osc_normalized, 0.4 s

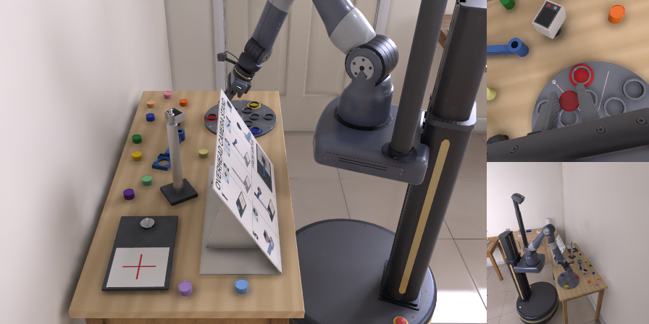R 522 -55 77, 48 20 -85, 38 -93 -1, 28. Base. Camera -48 1255 898, 28 -75 -60, -94 -35 0

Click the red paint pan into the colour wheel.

[0.118, -0.074, -0.049, 0.003, 0.006, -0.080, 1.00, 0.000, 0.000, 0.000]
